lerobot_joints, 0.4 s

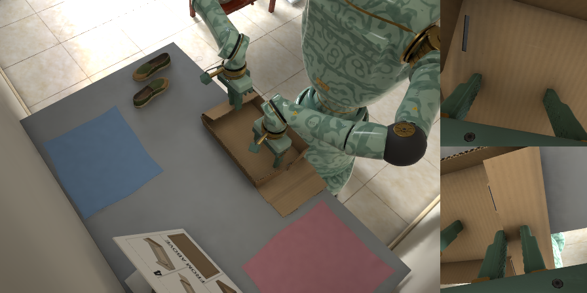R joints 99 30 -88 106 -123 100 -133, 487 -72 83, 0 14 -99, -3 -99 -14, 19. L joints 107 26 -110 103 113 -85 100, 492 94 15, 1 0 -100, -2 -100 0, 80. Torso joints 211. Base. Camera 941 429 926, -33 -41 -85, -80 60 2
{"right_j1.pos": 99.4, "right_j2.pos": 30.1, "right_j3.pos": -87.7, "right_j4.pos": 106.3, "right_j5.pos": -123.0, "right_j6.pos": 100.5, "right_j7.pos": -133.4, "right_grip.pos": 17, "left_j1.pos": 107.2, "left_j2.pos": 25.8, "left_j3.pos": -109.5, "left_j4.pos": 102.7, "left_j5.pos": 113.0, "left_j6.pos": -84.9, "left_j7.pos": 100.3, "left_grip.pos": 73, "t1.pos": 210.7, "forward.pos": 0.0, "left.pos": 0.0, "turn_left.pos": 0.0}

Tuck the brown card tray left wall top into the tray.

{"right_j1.pos": 97.7, "right_j2.pos": 31.3, "right_j3.pos": -86.8, "right_j4.pos": 106.6, "right_j5.pos": -122.9, "right_j6.pos": 98.3, "right_j7.pos": -133.4, "right_grip.pos": 31, "left_j1.pos": 106.2, "left_j2.pos": 25.7, "left_j3.pos": -109.8, "left_j4.pos": 102.2, "left_j5.pos": 112.0, "left_j6.pos": -84.4, "left_j7.pos": 99.9, "left_grip.pos": 73, "t1.pos": 209.8, "forward.pos": -0.2, "left.pos": 0.0, "turn_left.pos": 0.0}
